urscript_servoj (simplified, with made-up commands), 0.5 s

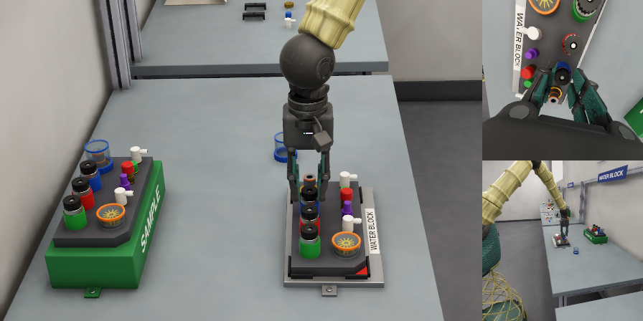R joints 136 -7 10 97 -4 -39 131, 773 -75 952, 0 0 -100, 90 -45 0, 30. Torso joints 639. Camera 1275 919 1684, -31 -80 -52, -92 39 -5
servoj([2.3789, -0.1148, 0.1764, 1.6955, -0.0620, -0.6763, 2.2870])
rq_move(186)
set_torso([0.639])

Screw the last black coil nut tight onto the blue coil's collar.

servoj([2.3247, 0.0798, 0.3706, 1.6963, -0.4781, -0.7342, 1.5082])
